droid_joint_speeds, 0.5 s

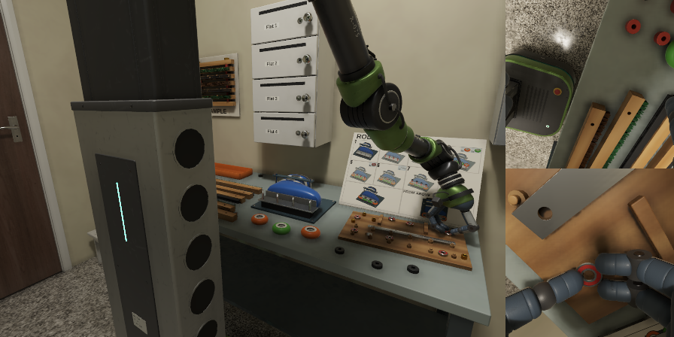R joints 25 26 43 -42 -76 -75, 508 -501 15, 0 -1 -100, 46 89 -1, 9, tips 0 -14 127, 12 13 130, -12 13 130. L joints 75 -16 120 35 -84 121, 220 502 165, 0 0 -100, 97 24 0, 126, tips 0 75 145, 12 -74 147, -12 -74 147. Torso joints 710. Base. Camera -413 -450 426, 79 55 -26, 57 -82 -3

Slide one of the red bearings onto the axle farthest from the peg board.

[-0.36, -0.51, 1.16, 0.04, -0.53, -0.38, 1.00, 0.000, 0.002, 0.000, 0.000, 0.000, 0.000, 0.000, -0.002, -0.002, 0.00, 0.00, 0.00, 0.00, 0.00, 0.00, 0.00, 0.000, 0.000, 0.000, 0.000, 0.000, 0.000, 0.000, 0.000, 0.000, 0.000, 0.000, 0.000, 0.000]
